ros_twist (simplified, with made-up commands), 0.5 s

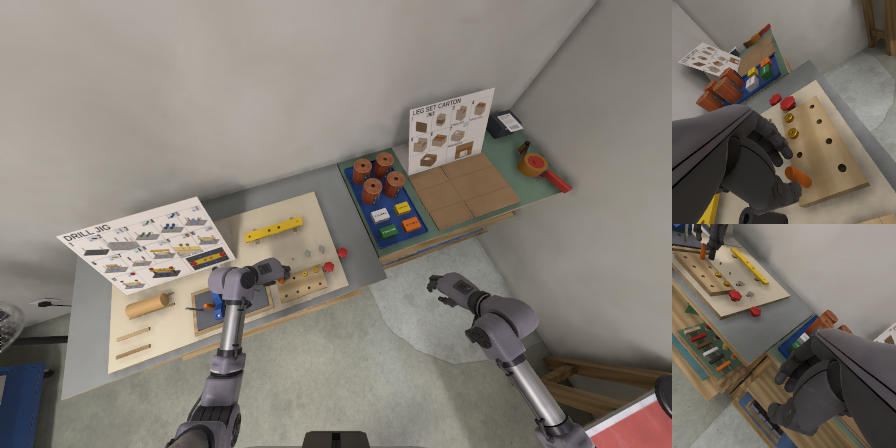R 310 -320 188, 0 0 -100, 82 57 0, 22, tips 15 29 124, 22 66 126, 5 65 125, -11 40 66, -27 38 60. L 371 207 96, 0 0 -100, -50 87 0, 28, tips 15 -25 124, 22 -68 125, 5 -68 125, -11 -40 66, -27 -37 59. Base. Head 0 66. Camera 220 0 928, 41 0 -91, 0 -100 0

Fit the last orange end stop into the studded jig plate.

right_twist: {linear: {x: 0.000, y: 0.000, z: 0.000}, angular: {x: 0.00, y: 0.00, z: 0.00}}
right_gripper: {position: 0.021}
right_thumb: {thumb_x: 0.000, thumb_y: 0.000, thumb_z: 0.000}
right_index: {index_x: 0.000, index_y: 0.000, index_z: 0.000}
right_middle: {middle_x: 0.000, middle_y: 0.000, middle_z: 0.000}
right_ring: {ring_x: 0.000, ring_y: 0.000, ring_z: 0.000}
right_little: {little_x: 0.000, little_y: 0.000, little_z: 0.000}
left_twist: {linear: {x: 0.000, y: 0.000, z: -0.017}, angular: {x: 0.00, y: 0.00, z: 0.00}}
left_gripper: {position: 0.012}
left_thumb: {thumb_x: 0.000, thumb_y: -0.011, thumb_z: 0.000}
left_index: {index_x: -0.001, index_y: 0.012, index_z: 0.000}
left_middle: {middle_x: 0.000, middle_y: 0.015, middle_z: 0.000}
left_ring: {ring_x: 0.000, ring_y: 0.000, ring_z: 0.000}
left_little: {little_x: 0.000, little_y: 0.000, little_z: 0.000}
cmd_vel: {linear: {x: 0.000, y: 0.000}, angular: {z: 0.000}}
head: {pan: 0.00, tilt: 0.00}
